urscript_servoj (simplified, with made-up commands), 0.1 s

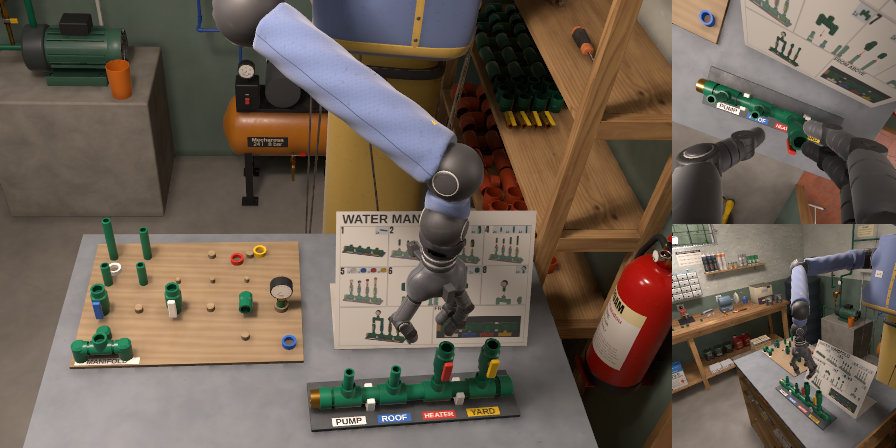R joints 93 5 -112 72 -68 11 39, 860 107 1036, -1 4 -100, -49 87 4, 48, tips 0 -36 177, 15 34 178, -15 35 178. Torso joints 911. Base. Camera 1748 -43 2092, -73 -3 -68, -8 100 5
servoj([1.6216, 0.0886, -1.9487, 1.2512, -1.1917, 0.1853, 0.6774])
rq_move(174)
set_thumb([0.000, -0.036, 0.177])
set_index([0.015, 0.034, 0.178])
set_middle([-0.015, 0.035, 0.178])
set_torso([0.911])
set_base([0.000, 0.000, 0.0000])

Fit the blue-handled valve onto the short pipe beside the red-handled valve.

servoj([1.6390, 0.1750, -1.9625, 1.3458, -1.1801, 0.1763, 0.6900])
set_base([0.000, 0.000, 0.0003])
